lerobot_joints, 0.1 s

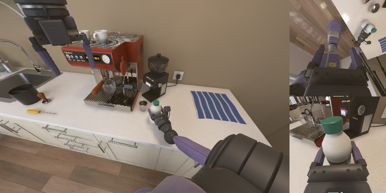R joints -17 34 -9 98 96 30 118, 370 -309 108, 97 -25 -4, -25 -97 0, 63. L joints 126 -10 -93 31 -63 114 -134, 378 -34 443, 0 0 -100, 0 -100 0, 68. Torso joints 524. Camera 93 -50 544, 62 -42 -67, -56 -83 0
{"right_j1.pos": -16.5, "right_j2.pos": 34.2, "right_j3.pos": -8.7, "right_j4.pos": 98.4, "right_j5.pos": 95.9, "right_j6.pos": 29.9, "right_j7.pos": 118.3, "right_grip.pos": 93, "left_j1.pos": 125.7, "left_j2.pos": -10.4, "left_j3.pos": -93.4, "left_j4.pos": 30.6, "left_j5.pos": -63.5, "left_j6.pos": 113.5, "left_j7.pos": -134.4, "left_grip.pos": 100, "t1.pos": 523.5}

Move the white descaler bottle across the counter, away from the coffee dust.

{"right_j1.pos": -17.5, "right_j2.pos": 35.1, "right_j3.pos": -8.3, "right_j4.pos": 103.0, "right_j5.pos": 99.5, "right_j6.pos": 27.6, "right_j7.pos": 113.9, "right_grip.pos": 85, "left_j1.pos": 125.0, "left_j2.pos": -10.0, "left_j3.pos": -93.3, "left_j4.pos": 32.2, "left_j5.pos": -63.6, "left_j6.pos": 112.6, "left_j7.pos": -134.2, "left_grip.pos": 72, "t1.pos": 523.6}
